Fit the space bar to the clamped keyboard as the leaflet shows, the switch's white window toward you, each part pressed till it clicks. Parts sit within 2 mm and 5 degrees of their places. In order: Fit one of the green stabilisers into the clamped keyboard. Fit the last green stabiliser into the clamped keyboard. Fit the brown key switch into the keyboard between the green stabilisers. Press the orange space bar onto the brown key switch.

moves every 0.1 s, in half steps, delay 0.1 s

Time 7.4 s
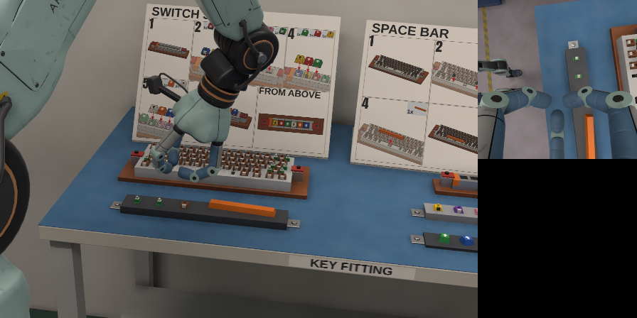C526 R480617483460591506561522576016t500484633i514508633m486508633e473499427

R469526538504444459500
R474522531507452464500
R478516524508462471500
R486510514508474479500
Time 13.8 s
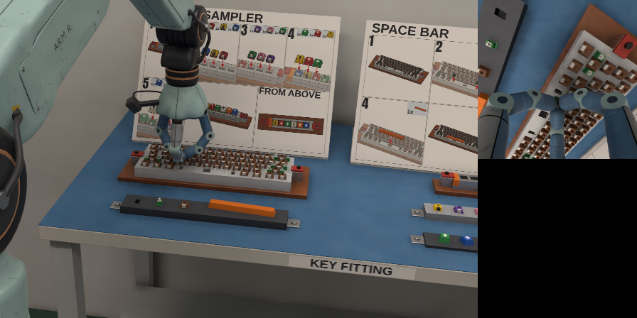C526 R481629522500600500515500599005t500489632i510505633m491505633e462526449

R500502500
R497508501m503499498
R496512501
R497512501
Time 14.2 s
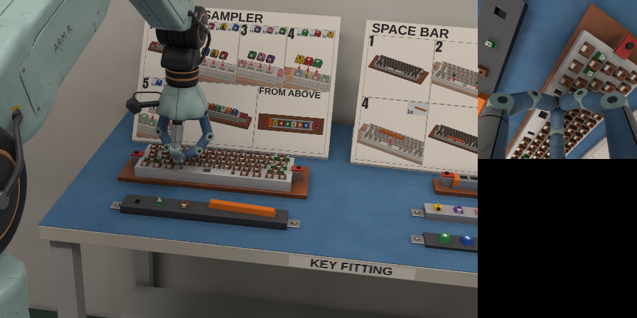C526 R481630522500600500515500599005t500489632i510505632m491505633e462526449

R500510500
R500508500
R500508500
R500506500
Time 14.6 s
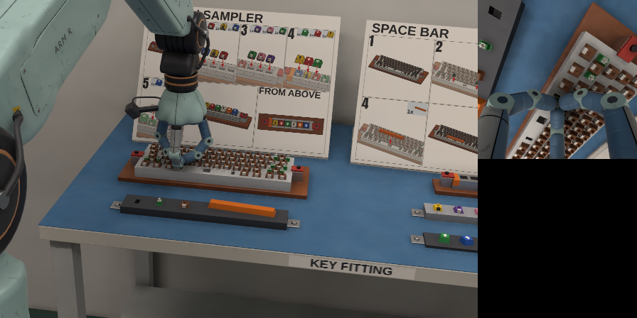C526 R481632522500600500515500599005t500489632i510505632m491505633e462527449

R500504500
R500504500
R500504500
Rm504499497
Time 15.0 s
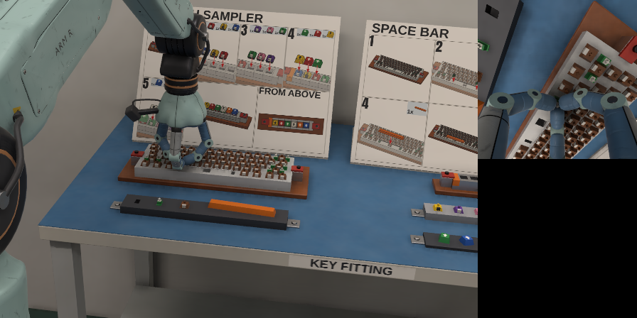C526 R481633523500600500515500599005t500489632i510505632m491505633e462528450

hold
hold
Rt500501500i498499499m502500499
Rt500499500i499500500m500500501
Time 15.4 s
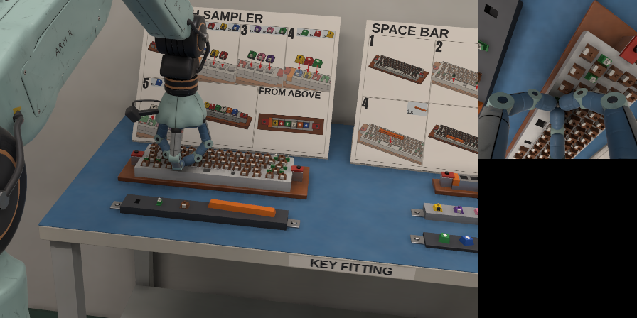C526 R481633523500600500515500599005t500490632i510505632m492505633e462528450

Rt500498500i502501500m498501500
R500502500
Ri501501500
hold
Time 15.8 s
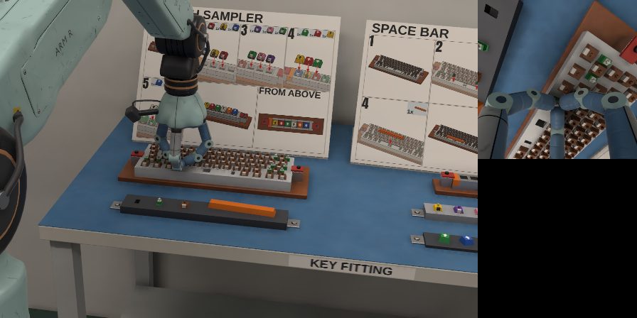C526 R481633523500600500515500599008t500488632i511506632m491505632e462528450

R500498500m498501501
R500492500
R500488500i501500500m498501500
R500490500
R499494502t500499500
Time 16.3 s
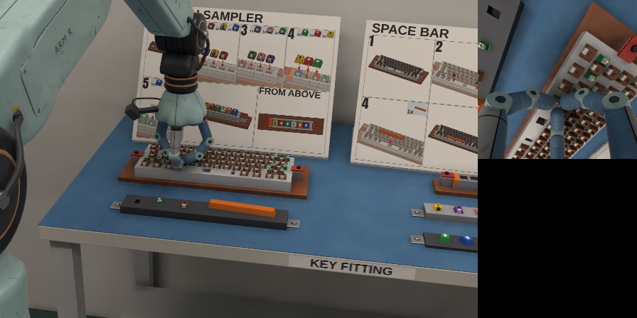C526 R481632522500600500515500599009t500488632i511506632m489506633e462527449

R499496502
hold
Rt500505500i496498500m504498500
Rt500505500
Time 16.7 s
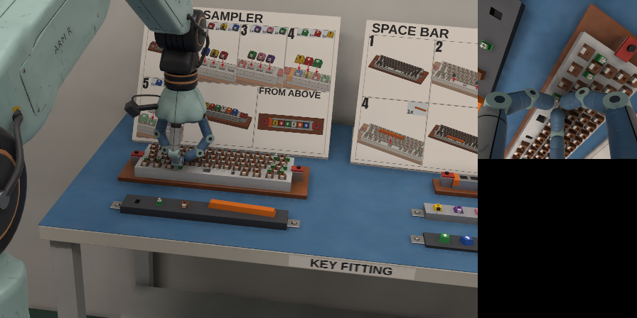C526 R481631523500600500515500599011t500487632i512506632m488507633e462527449

Rt500505500i496498500m504497500
Rt500504500i496498500m504497500
Rt500504500i496498500m504497500
R500504500t500502499i497498498m503498498
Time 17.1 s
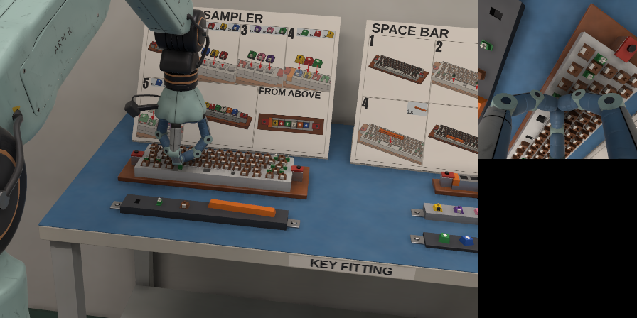C526 R481631523500600500515500599000t500493633i507504633m493504633e462527449

R500508500t500509493i488493490m512493490
R500510500t500516487i480488480m521488480
R500508500t500520482i475485472m525486471
R498508499t500518485i477486476m523486475
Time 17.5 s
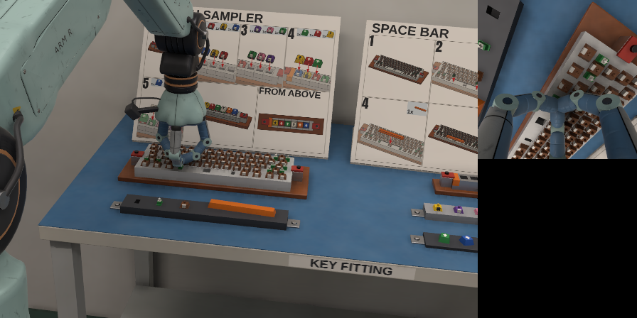C526 R481632523500600500515500599000t500494632i505504632m494504632e462528450

R498508499t500516488i480488480m520488480
Rt500513490i483489484m518489483
Rt500511492i486491487m515491487
Rt500508494i489493490m512493490
Rt500506497i492495494m509495494
Rt500503499i495497497m505497497
R499498497i496497497
R498488495m505497497
R494480481t500500499i498498498m502498497
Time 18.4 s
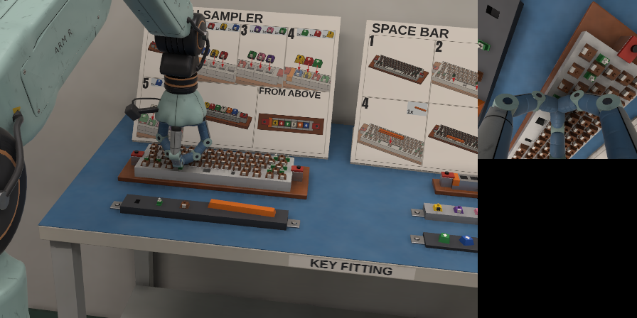C526 R481632522500600500515500599000t500494632i506504633m494504633e462528449

R490476462t500494500i504501499m497501499
R486482444t500491500i507504499m493504499
R483490430t500492500i507504500
R481498425
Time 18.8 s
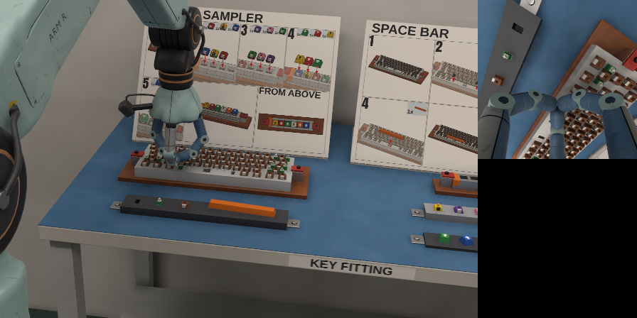C526 R479628515500600500515500599006t500489632i509505632m491505632e461518445

R481504429500502500500
R484510439
R489514453
R494514470
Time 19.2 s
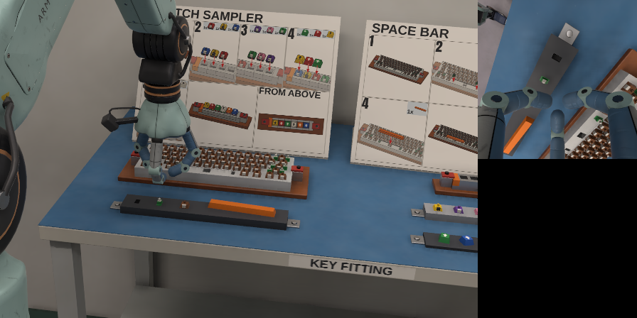C526 R475629500500600501516499599016t500484632i514508632m487508632e459507439

R495514483
R498510493
hold
R500500500
